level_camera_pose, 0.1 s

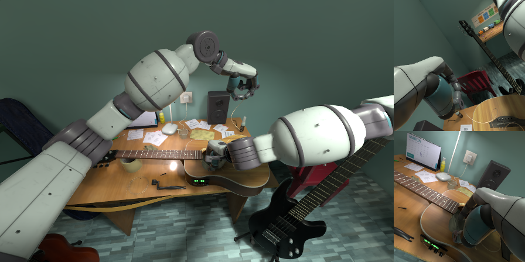R 56 523 398, -22 98 3, -10 -6 99, 16, tips 22 33 152, 23 84 154, 9 55 91. L 186 266 517, 26 96 7, -93 27 -26, 0, tips 24 -49 134, 28 -66 135, 9 -55 81. Base. Head -6 40. Camera 638, 0 64 76, 100 0 0
R514631350478598503490494599016t500500500i500500500m500500500 L546567379526596507407527474000t500500500i500500500m500500500 B500500500 E500500

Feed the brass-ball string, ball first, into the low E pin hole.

R514632350478598503490494599020t499497501i499502501m500500501 Lt501496498i501504498
